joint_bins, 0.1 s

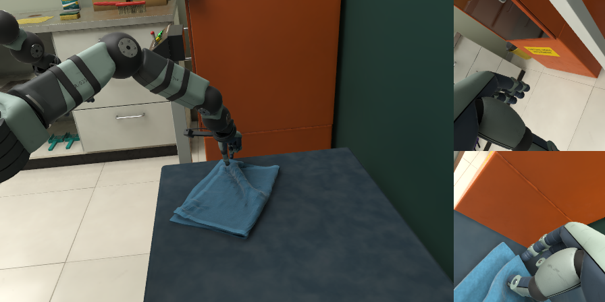R joints 108 12 -34 71 -35 4 -1, 613 -413 24, 1 0 -100, 100 -2 1, 13, tips 13 21 104, 13 58 105, 5 36 62, -9 34 56. L joints 137 -4 69 101 66 -6 15, 465 -59 227, 0 0 -100, -100 0 0, 81, tips 13 10 103, 18 -89 104, 3 -89 105, -11 -90 102. Torso joints 517. Camera -308 -758 581, 82 31 -48, 32 -94 -7

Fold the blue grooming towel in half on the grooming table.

127 128 128 127 128 128 128 42 128 128 128 128 128 128 128 128 128 128 128 128 128 128 128 128 128 128 128 255 128 128 128 128 128 128 128 128 128 128 128 128 128
